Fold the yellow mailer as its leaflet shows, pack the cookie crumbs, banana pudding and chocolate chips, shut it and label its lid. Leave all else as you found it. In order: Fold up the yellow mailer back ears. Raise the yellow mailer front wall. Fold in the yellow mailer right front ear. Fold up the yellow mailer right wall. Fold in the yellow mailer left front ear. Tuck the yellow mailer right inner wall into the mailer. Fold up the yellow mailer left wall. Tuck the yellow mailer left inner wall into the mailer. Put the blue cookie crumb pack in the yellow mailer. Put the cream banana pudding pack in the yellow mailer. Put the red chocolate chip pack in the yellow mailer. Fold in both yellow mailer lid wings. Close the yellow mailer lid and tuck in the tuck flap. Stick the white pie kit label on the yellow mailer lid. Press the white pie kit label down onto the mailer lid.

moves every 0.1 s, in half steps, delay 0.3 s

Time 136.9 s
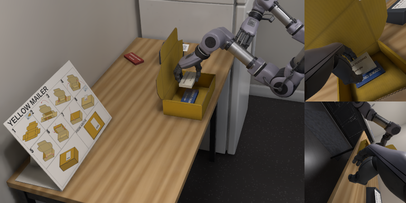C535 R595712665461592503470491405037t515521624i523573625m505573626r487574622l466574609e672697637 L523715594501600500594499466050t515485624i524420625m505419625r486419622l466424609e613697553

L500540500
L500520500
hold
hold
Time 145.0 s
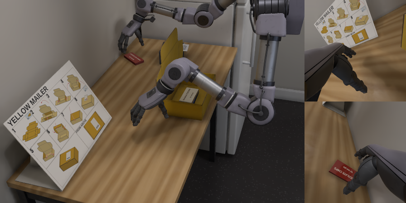C535 R458720697500600500416500445096t515488623i526605624m505606625r484607622l461599605e549676680 L482710530500600500600500506096t515512623i526394624m505394626r484393622l460399604e578696513

hold
hold
hold
hold
hold
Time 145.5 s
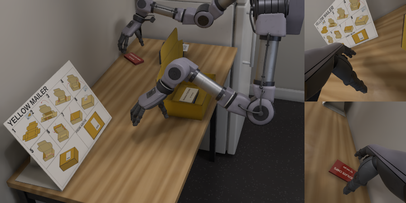C535 R458720697500600500417500445096t515488623i526605624m505606625r484607622l461599605e549676680 L482710530500600500600500506096t515512623i526394624m505394626r484393622l461399604e578696513

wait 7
R500506500t500504501i500498501r500499500l500501500
R500536500500502500500t500508501i499493501m500496500r500496500l501496502
R499566498500504500500t500508501m500495500r500495500
R501562497t500506500i499495500m500495500r500495500
R500542500t500505500i500496500m500495500r500495500l501497501
R498526501t500505500i500495500m500495500r500495500l501496502
R500522500t500506500i500495500m500495500r500495500l501498501
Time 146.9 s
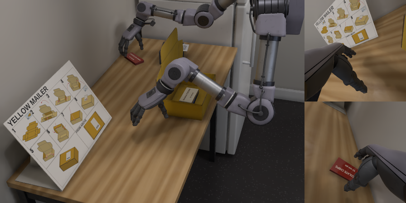C535 R458729697501600500416501446089t515496624i525598626m505602625r484602622l462595607e549676679 L482710530500600500600500506096t515512623i526394624m505394626r484393622l460399604e578696513

R501516497t500506500i500496500m500495500r500495500l501497501
Rt500506500i500495500m500495500r500495500l501495501
Rt500506500i500495500m500495500r500495500l501497501
Rt500505500i500495500m500495500r500495500l501496501
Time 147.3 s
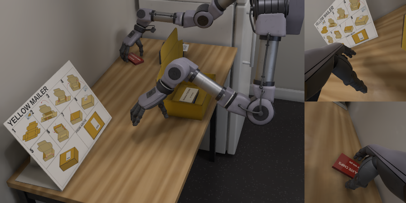C535 R458735697500600500416500446077t515503624i525593625m505596625r485596622l463592608e549676679 L482710530500600500600500506096t515512623i526394624m505394626r484393622l461399604e578696513

Rt500505500i500495500m500495500r500495500l501494500
Rt500505500i500495500m500495500r500495500
Ri500495500m500495500r500495500l501496500
Rt500504500i500495500m500495500r500495500l501495500
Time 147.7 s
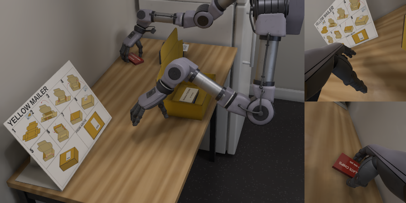C535 R457735696500600500416500446065t515509624i524586625m505592625r485589622l464585610e549676679 L482710530500600500600500506096t515512623i526394624m505394626r484393622l461399604e578696513

Rt500504500i500495500m500495500r500495500l501495500
Rt500504500i500495500m500495500r500495500l501496500
Rt500504500i500495500m500495500r500495500l501495500
Rt500499500i500495500m500495500r500495500l501495500
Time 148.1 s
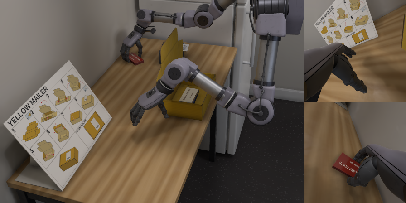C535 R457735696500600500416500446057t515512624i524582625m505586625r486583622l465579609e549676679 L482710530500600500600500506096t515512623i526394624m505394626r484393622l461399604e578696513

Ri500499500m500495500r500501500l501495500
Rm500495500l501495500
Ri500501500m500495500l501495500
Rt500505500i500497500m500501500r500499500l499504500
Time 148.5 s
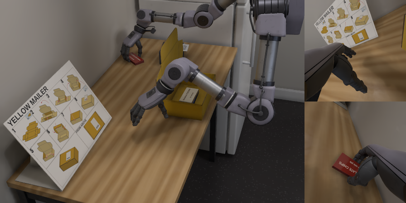C535 R457735696500600500416500446052t515512624i523580626m505580625r486579622l467572609e549676679 L482710530500600500600500506096t515512623i526394624m505394626r484393622l461399604e578696513

Rt501511500i500494500m500500499
Rt501515498i499492499m500499499
Rm500496499r500498500
R503500501i499491499m500494500l500499500
